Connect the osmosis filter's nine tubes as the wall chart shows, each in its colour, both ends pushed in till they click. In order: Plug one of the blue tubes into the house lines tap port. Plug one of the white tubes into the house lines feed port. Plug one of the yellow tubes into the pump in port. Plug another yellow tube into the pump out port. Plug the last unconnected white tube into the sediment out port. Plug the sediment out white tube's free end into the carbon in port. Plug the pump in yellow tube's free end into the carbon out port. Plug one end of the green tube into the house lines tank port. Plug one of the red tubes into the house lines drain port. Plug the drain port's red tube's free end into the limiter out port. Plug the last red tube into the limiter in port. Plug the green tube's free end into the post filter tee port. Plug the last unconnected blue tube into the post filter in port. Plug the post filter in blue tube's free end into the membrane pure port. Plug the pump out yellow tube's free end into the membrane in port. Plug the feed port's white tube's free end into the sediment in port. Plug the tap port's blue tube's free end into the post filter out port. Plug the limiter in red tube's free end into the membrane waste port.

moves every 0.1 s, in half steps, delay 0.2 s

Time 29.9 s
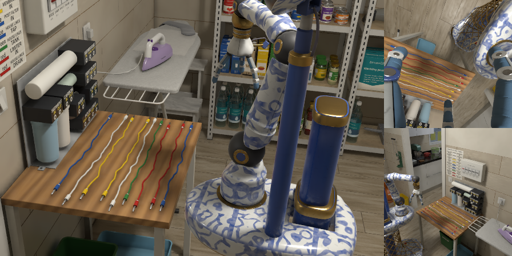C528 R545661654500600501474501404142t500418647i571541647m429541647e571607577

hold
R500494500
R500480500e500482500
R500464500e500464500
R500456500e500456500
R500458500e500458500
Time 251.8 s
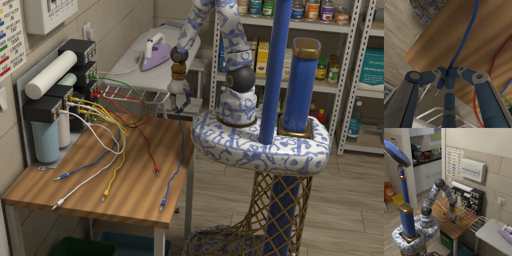C528 R490731729499600501401499484003t500488646i509505645m498505642e531599714

R439460483500464500500t500518490i481489487m513489490
R440462486502464501500t500520488i479488484m515487487
R440464489501464503500m515487487e494504508
R439466491499464502500t500517490i481489487m513488490e495510526
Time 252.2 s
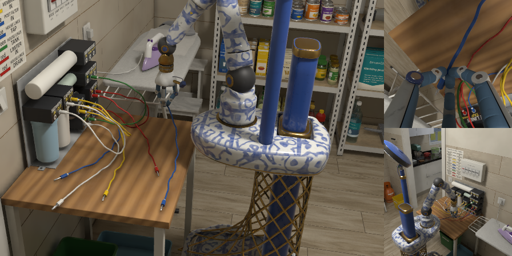C528 R476722725498600502410499457002t500489646i508505645m498505643e531598711

R436466496500464500500t500515491i484490489m510490491e490516537
R432468501500464500500t500513493i487492492m508491494e483520537
R431470502502464501500t500512494i488493493m506492495e479524539
R429472506502464501500t500509495i491495495m503494497e476530544
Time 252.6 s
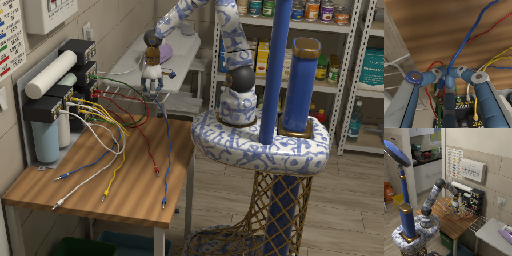C528 R462714724498600501425499434002t500489646i508505645m498505643e528601718

R429474513499466502500t500512494i489493493m506493495e470532542
R424476517499466502500t500514493i486492491m508491494e462534535
R422478520502466501500t500516491i484490489m510490492e457538529
R419478525503464502500t500518490i482489487m513489490
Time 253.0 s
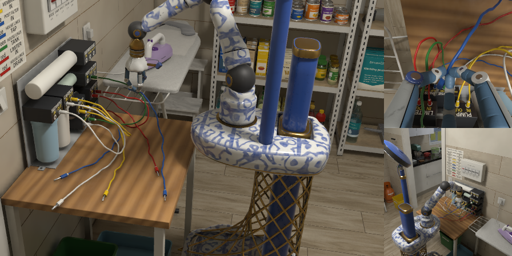C528 R446708727497600500445498416002t500488647i509505645m498505643e521608727

R421482529501466503500t500519489i479488485m515488488
R425490527501472503500t500520488i479487484m516487487
R435498522502480501500
R447504515502488501500
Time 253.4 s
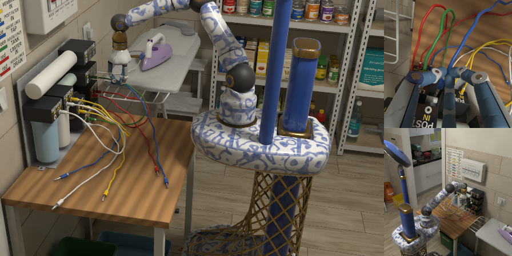C528 R429704733496600499468498405001t500489646i508505645m498505643e510619733

R462508511
R478506504
R490504501t500518490i481489487m513488489
R496502499t500512494i488493493m506492495
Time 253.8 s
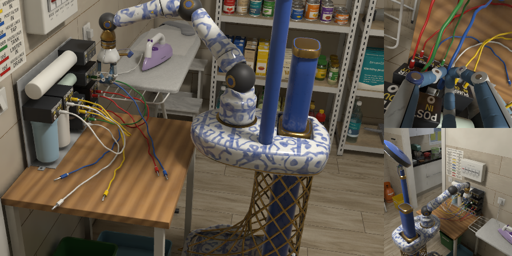C528 R420706735496600500473498404001t500489646i508505645m498505643e502626733

Rt500510495i491495495m503494497
hold
Rm504494497
hold
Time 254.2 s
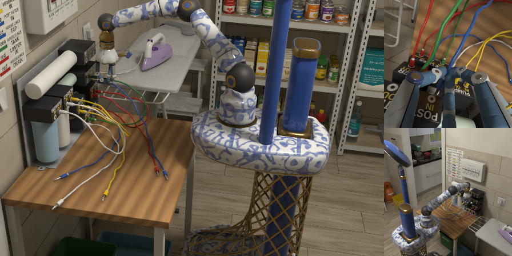C528 R419706735496600500473499404002t500488647i508505645m498505643e502626733

R499500502t500512494i489493493m506493496
R493500503500498500500i488493492m507492495
R488500504501498498500t500513493
R485502504501498498500
R485502504501498498500
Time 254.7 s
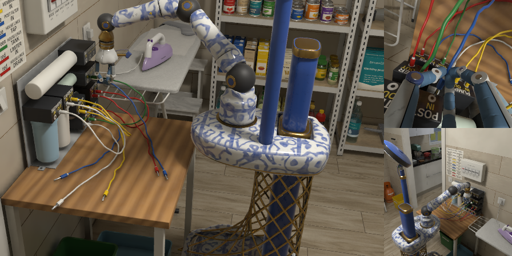C528 R418706736496600500474499403002t500488647i508505645m498505643e500627733

R483500503
R483498503
R482498502502500501500
R482498502
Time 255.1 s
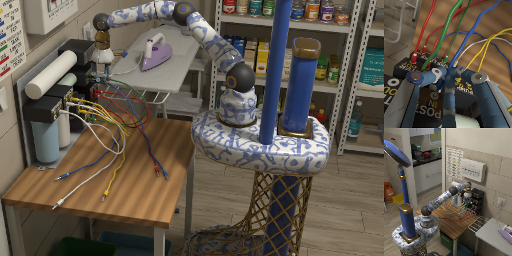C528 R414706737497600500475500403002t500488647i508505645m498505643e497631732

R484498502
R489498502t500511494i489494493m505493496
Rt500505497i496498497m498497500
R493500503t500497499i504502501m490502503
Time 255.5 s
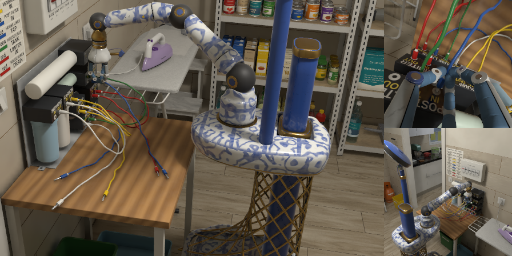C528 R411706737497600501475500403002t500488647i508505645m498505643e494633731

Rt500495500i506504502m487504504
Rt500495500i506504501m486504504
Rm486503504
Rt500499500i502501500m489501502
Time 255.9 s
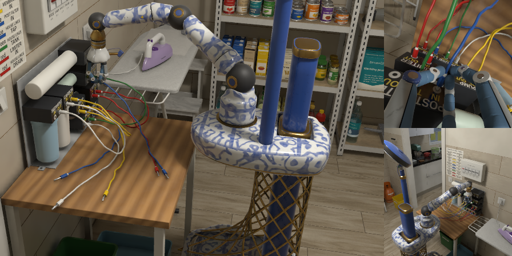C528 R410706737497600501475500403014t500483647i513508647m490509645e493633730

R502500501m492500502
Rm494499501
Rm496498501
R502502501500498507500m498498500
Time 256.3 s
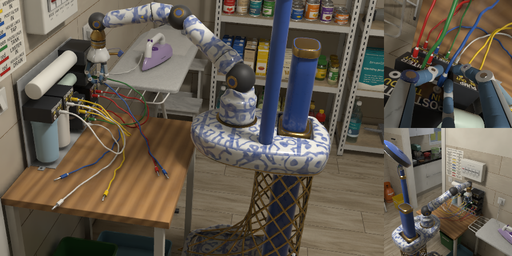C528 R411706737496600501475500403022t500482647i515509647m481511648e494633730

R506502502504498519500m499497500
R510502499507496529500m500497500
R513502499508496532500m501496500
R513502499505496532500m503496499
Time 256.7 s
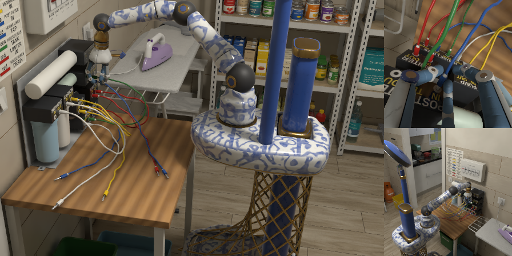C528 R411706737483599504477500403023t500482647i515509647m480511648e501626733

R513502499505496532500m504496498
R513502499505496532500m505496498
R511504498507496533500m505495498
R512504501507496533500t500501499i499499499m504498498
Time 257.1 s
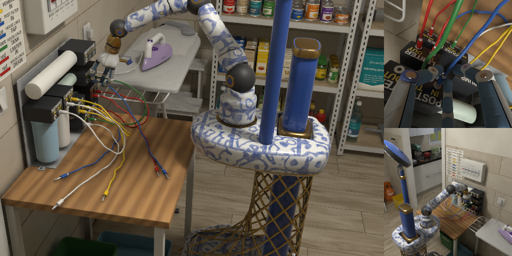C528 R413706737460591508480500402021t500482647i515509647m482510647e513617733

R512502501507496533500t500508497i491495496m510494495
R511500498503496524500t500516493i481489489m520489488
R505498496499498512500t500522487i473484480m527484480
Rt500520487i475485480m523487482
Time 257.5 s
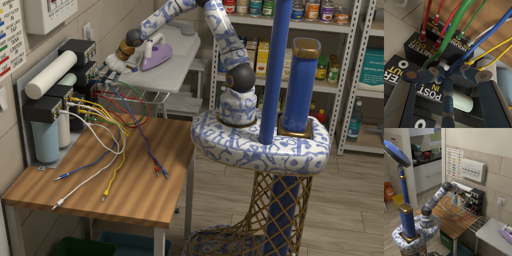C528 R414707737440579511483500402006t500488645i510506644m492505643e518609726

Rt500518489i478487484m519488485
R503500499t500519489i480487484m520487484
hold
R497500501t500519488i481486484m521487483
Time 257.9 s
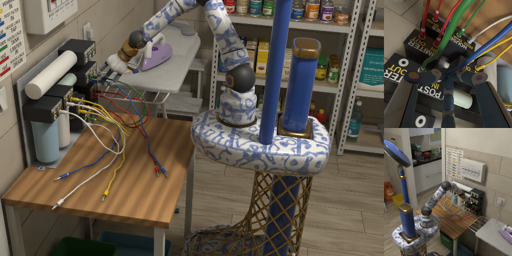C528 R414707737439578511483500402000t500490644i504505642m494504642e518608725

R492498502t500520488i480486484
R486498503i480486483
R481498504
R477498502
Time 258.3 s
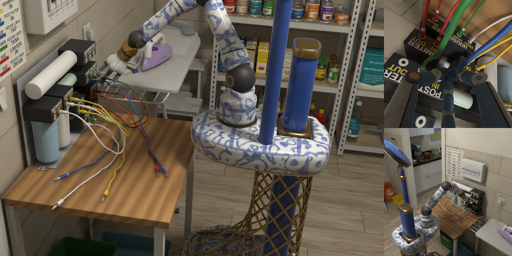C528 R413706737439579511482500402000t500490644i505505642m494505643e517609726

R474498502
R472498503
R473500504
R479500503
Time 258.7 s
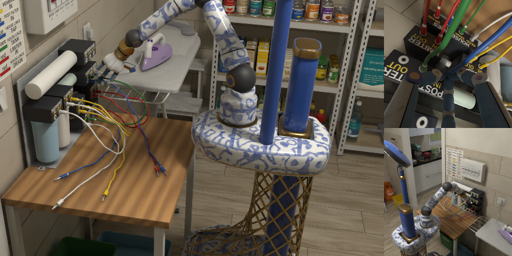C528 R409706738439579511482500402000t500491644i505506642m494505643e515612728

hold
Ri478487483
hold
hold
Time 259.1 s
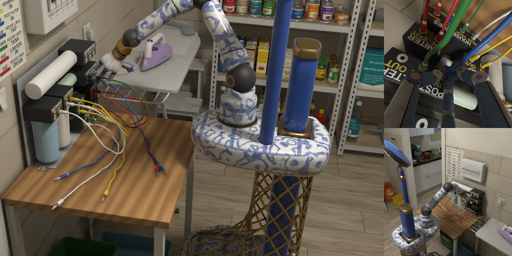C528 R408706738440579511482500402000t500492643i506503642m496503642e515612728

R492500502
R497500501i478488484
R500500500t500511493i485492490m513492490
R503500499t500499500i499500500m499500500
R503500499t500489502i510506504m488506504
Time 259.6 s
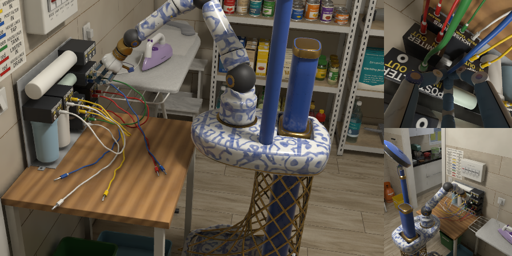C528 R409706738439579511482500402000t500492643i506503642m496503642e515612728

Rt500488503i512507505m486508505
R500496500t500489503i511505504
R506492499t500496502i508503503m494503502
R521478497i502501500
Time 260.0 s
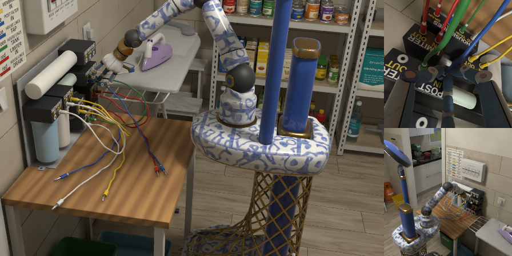C528 R409706738439579511483500402022t500480646i516510646m484509646e516611727

R536466493i499499499
R547460488501498498500t500501499i498499499
R551466481502496497500
R555488467503490492500
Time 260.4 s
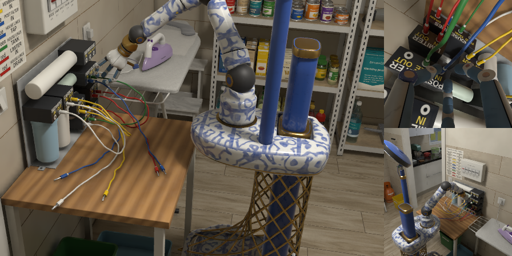C528 R417699736439578511483500401025t500479647i518510647m482510647e524606725

R556510451503482485500
R556528441504478483500e523496506
R555540436505476482500e512498503
R555542431505474482500e504498498
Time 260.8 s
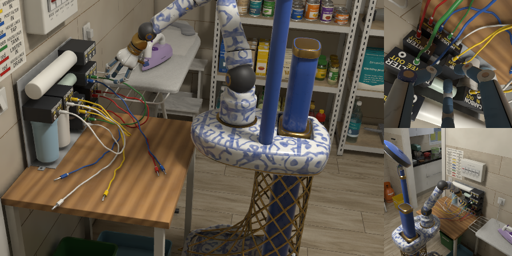C528 R429700726445583507494504400024t500480646i518510646m482510647e532602723

R555542431503474481500e501498496
R557540432504474479500e496498495
R557540432506474480500e491500496
R557542432505474482500e486500496
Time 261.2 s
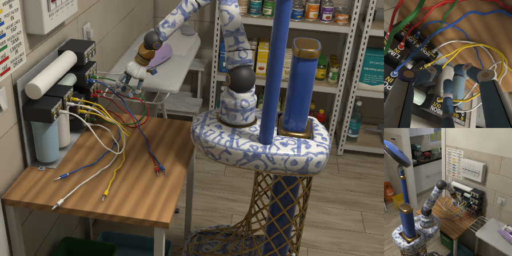C528 R442709711456590501515508401024t500480646i518510646m482510647e532601720

R556542434505474482500
R556540434505474482500
R554540433503476481500
R554540433503476481500
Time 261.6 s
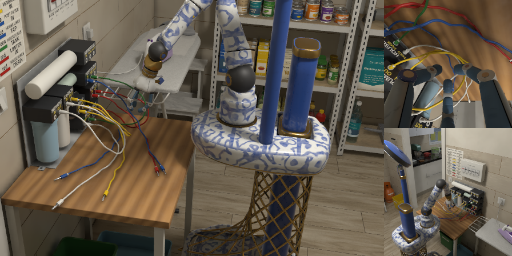C528 R455718696468595498535510407024t500480646i518510646m482510647e528601718

R554540433505474482500
R554540433506474480500
R553540434505476482500
R553540434505476482500
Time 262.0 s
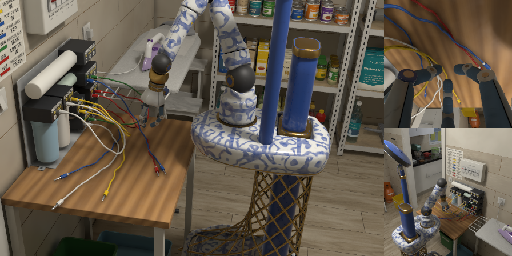C528 R468728680483598497554507416024t500480646i518510646m482510647e519603715

R555540436505476482500
R549542441506478484500
R538542453503482488500
R523534472501490491500
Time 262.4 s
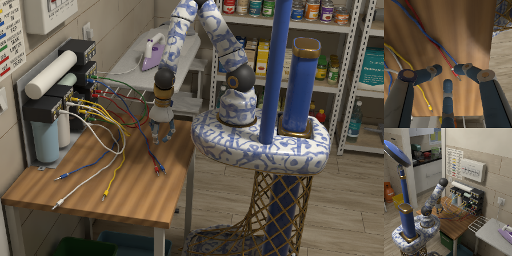C528 R480737666496600500569503427024t500480646i518510646m482510647e505609709

R511522488501496496500
R503510495
R501502498
hold
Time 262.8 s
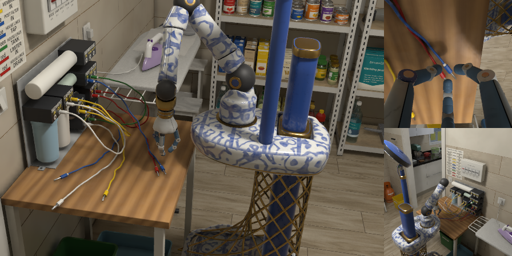C528 R483743662500600501572501431024t500480646i518510646m482510647e499613705

hold
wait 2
R496510499500496500500
R490520501500492500500
R484532499498490499500
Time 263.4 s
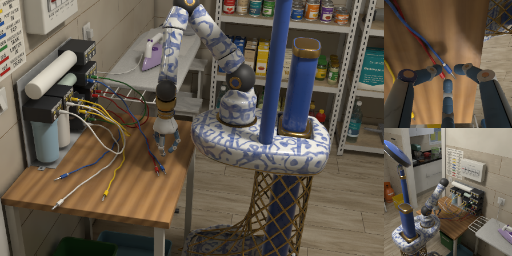C528 R483744662500600500573501432024t500480646i518510646m482510647e498614705

R482538498498488499500e465538503
R488536499500492500500e469532499
R493528500501496503500e478522493
R497524501e483516493
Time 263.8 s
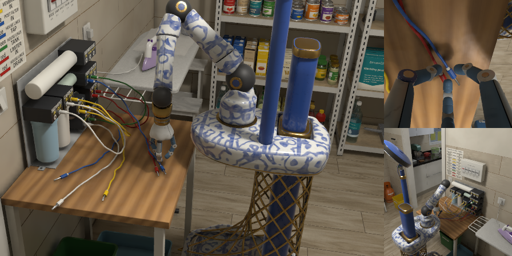C528 R480752662501600500578499437024t500480646i518510646m482510647e491621706

R500520500500498500500e486514493
R500516500
R500512500t500502500i498499500m503499500
R500510500t500504500i496498500m505498500
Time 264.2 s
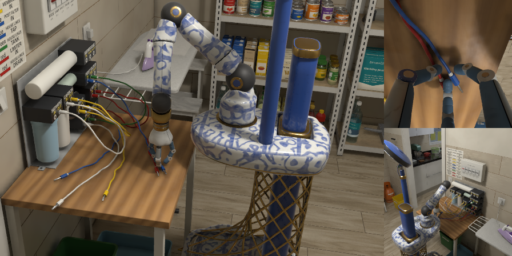C528 R479757662500600500579500438024t500480646i518510646m482510647e487624704

R498510499
Ri498499500m501499500
Rt500505498i493496497m506496497
Rt500510495i486492492m514492492
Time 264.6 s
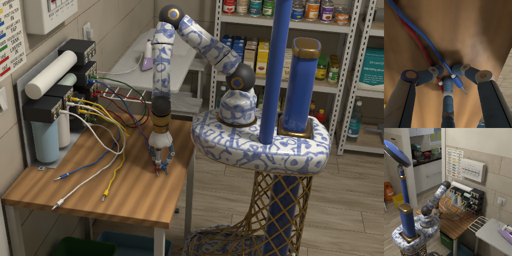C528 R479758661500600500579500438017t500484646i515508647m486508646e486626704

Rt500515492i480488487m520488487
Rt500514493i481489488m518491489
R502500501t500512494
Ri482489488
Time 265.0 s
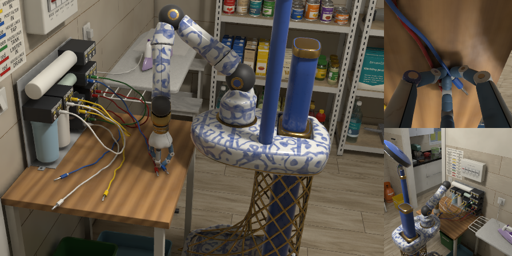C528 R479759662500600500579500438003t500490643i511506644m493501642e486626704

Rt500511494i481489487m515495490
R500496500i480489487m516495490
R500486500
R500472500
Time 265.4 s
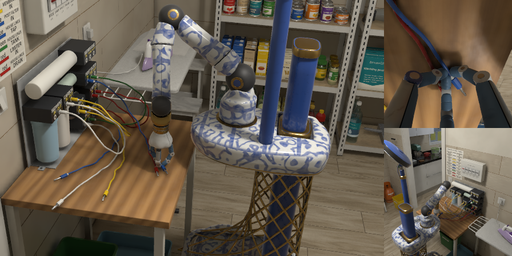C528 R479758662500600500579500438002t500491643i510506645m493500642e486626704

R500456500i480488487
R500448500t500512493i479488486m517494489
R502456501t500513493i478487485m518493488
R502468501
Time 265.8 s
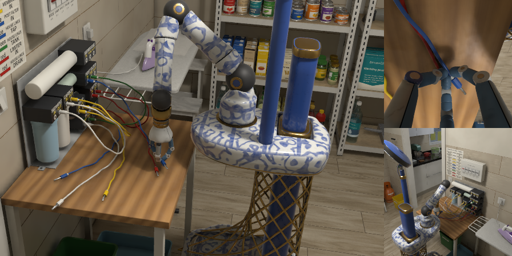C528 R479749662500600500579500438002t500491643i510506645m493500642e492619705

R500482500t500513492
Rt500514492i478487484m519493488
hold
hold
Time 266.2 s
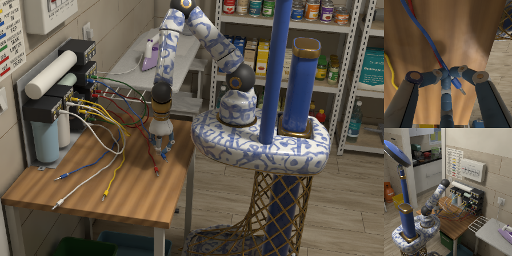C528 R479745662500600500579500439002t500491644i510506645m493500642e496616707

R500500500i477487484m519493487
hold
R498498503500504500500
R494494508500508500500
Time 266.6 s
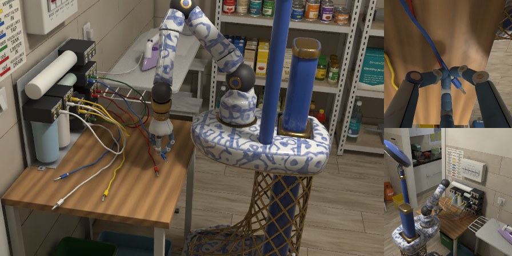C528 R479745662500600500579500438002t500491644i510506645m493500643e496616707

R491486518500512500500
R484478528499520502500
R477472538499528502500e531486533
R475466546500532500500
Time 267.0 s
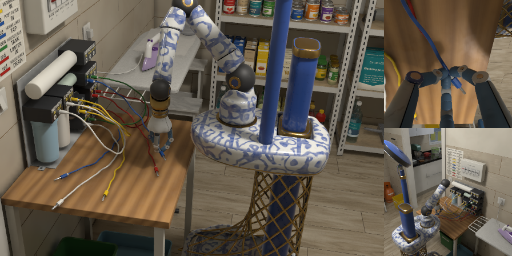C528 R477742665500600499572500431002t500491644i510506645m493500643e499614710

R472466546500534500500
R472464546499536502500
R472464546499534502500
R471464548500534500500
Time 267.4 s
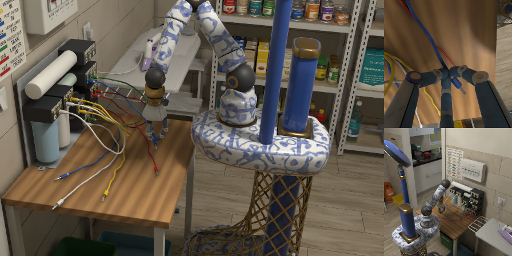C528 R471734676499600499551500414002t500491644i510506645m493500643e508610716

R471466548500534500500
R471464548499536502500t500509495i483491489m514496492
R471464548499536502500t500504498i490494494m507500497
R471464548500534500500
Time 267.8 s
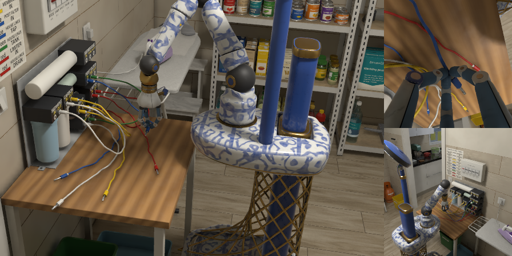C528 R464726687498600498526499404002t500491644i510505645m493500643e515607720

R472466546500534500500
R472464549500536500500e519496508
R472464549501536503500e516498508
R471464548501534503500t500505497i487493493m509499496e512496503
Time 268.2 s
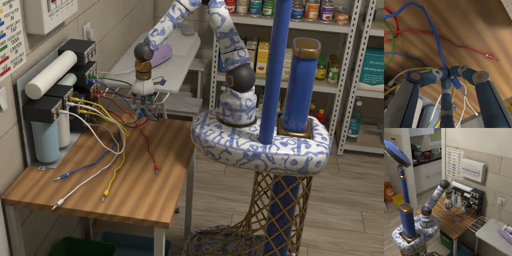C528 R458718697498600498499498400003t500491644i511506646m493500643e520606721

R470462545500534500500t500504498i489494494m507500497
R472464546500536500500t500506497i486493492m510498495
R471466548499536502500t500508495i484491490m512497493
R471464548499534502500t500510494i481490488m514495491
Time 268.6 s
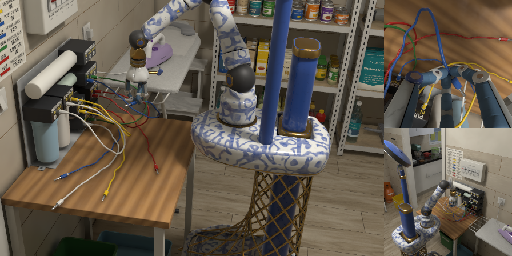C528 R450709709496600498469497405003t500491644i511506646m493500643e522605722

R471464548502534501500t500512493i479489486m517494489e501510517
R471464548502536501500t500511494i481490488m515495491e498512521
R471464548499536502500t500512493i479489486m517494489
R470464545499534502500t500510495i482490489m514496492
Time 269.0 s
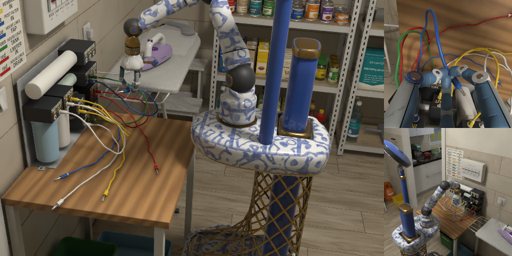C528 R444700720495600499444496417002t500491644i511505646m493500643e522607725

R471464548502534501500t500508496i484491490m513496493
R471464548502534501500t500506497i486493492m510498495
R470464545499536502500t500504498i489494494m508499497
R471464548499536502500t500507497i486493492m510498495
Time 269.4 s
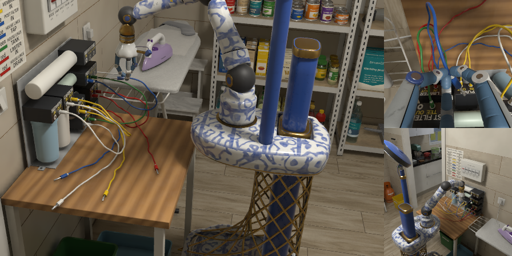C528 R438693730495600500427496432002t500491644i511505646m493500643e520608726

R471464548501534503500t500506497i487493493m509498496
R469462547501534503500t500508496i484492491m512497494
R470468542502532501500t500510495i482490489m514495492
R468478537502528501500t500512493i479489486m516494489
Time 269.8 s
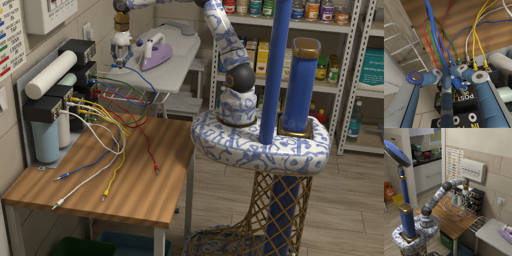C528 R431685740494600500411495455002t500491645i511505646m493500644e515611727

R467488528499520502500t500514492i477488484m519493488
R467498521500510500500t500516490i475486482m521491485
R472504513502504501500
R479506506t500513492i478488485m518493488
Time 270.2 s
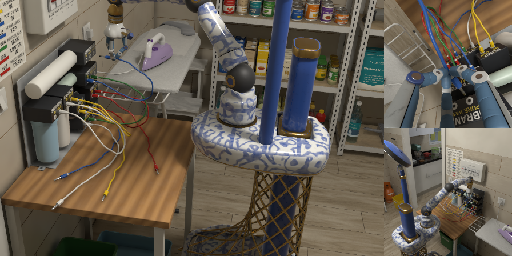C528 R424682747494600500405495470001t500492645i510505646m494500644e508617729

R490504501t500508496i485492491m511497494
Rt500505497i488494493m508499496
hold
hold
